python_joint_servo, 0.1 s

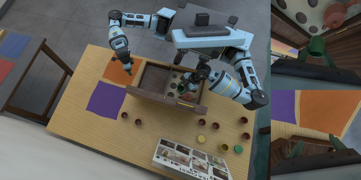R joints 149 68 -104 116 -72 94 102, 438 -331 136, -5 7 -100, -82 -58 0, 87. L joints 126 38 -76 134 75 -79 54, 436 50 158, 41 -39 -82, 69 73 0, 47. Torso joints 317. Base. Camera 865 98 1222, -26 -27 -93, -49 86 -11
right.servo_j([2.604, 1.186, -1.823, 2.017, -1.258, 1.635, 1.783])
right.gripper.move(0.087)
left.servo_j([2.197, 0.665, -1.331, 2.334, 1.304, -1.375, 0.941])
left.gripper.move(0.047)
torso.move(0.317)
base.move(0.000, 0.000, 0.000)

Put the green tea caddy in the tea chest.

right.servo_j([2.602, 1.186, -1.824, 2.018, -1.259, 1.632, 1.783])
left.servo_j([2.184, 0.564, -1.368, 2.283, 1.229, -1.382, 1.004])
left.gripper.move(0.043)
torso.move(0.318)
